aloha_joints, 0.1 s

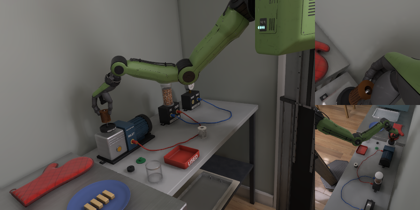R joints 37 21 71 -77 29, 650 -389 223, 0 0 -100, 80 -60 0, 33, tips 15 23 124, 24 71 125, 5 71 125, -10 42 57. Torso joints 800. Base. Camera 696 637 560, -26 -91 -32, -94 31 -13
[0.649, 0.375, 1.245, -1.343, 0.504, 0.35, 0.015, 0.023, 0.124, 0.024, 0.071, 0.125, 0.005, 0.071, 0.125, -0.010, 0.042, 0.057, 0.800, 0.000, 0.000, 0.000]

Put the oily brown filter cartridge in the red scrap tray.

[0.650, 0.375, 1.252, -1.351, 0.505, 0.19, 0.017, 0.050, 0.116, 0.022, 0.057, 0.121, 0.006, 0.056, 0.120, -0.010, 0.042, 0.056, 0.800, 0.000, 0.000, 0.000]
